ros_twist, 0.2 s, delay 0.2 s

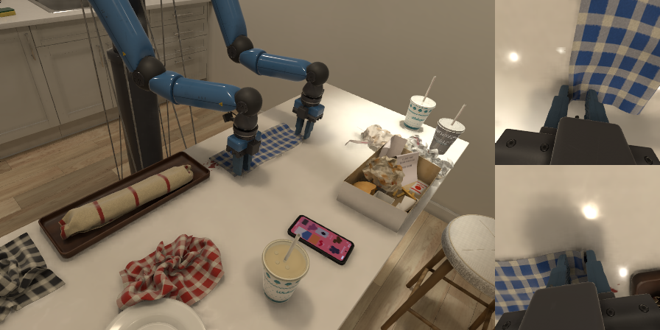R 562 -70 943, 0 1 -100, -1 -100 -1, 26. L 572 241 943, 0 -1 -100, -100 0 0, 27. Base. Camera 1043 -650 1560, -49 61 -63, 73 67 9

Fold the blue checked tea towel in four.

right_twist: {linear: {x: -0.004, y: -0.014, z: 0.075}, angular: {x: 0.03, y: -0.04, z: 0.30}}
right_gripper: {position: 0.050}
left_twist: {linear: {x: -0.008, y: -0.005, z: 0.081}, angular: {x: -0.03, y: -0.04, z: 0.38}}
left_gripper: {position: 0.051}
cmd_vel: {linear: {x: 0.000, y: 0.000}, angular: {z: 0.00}}
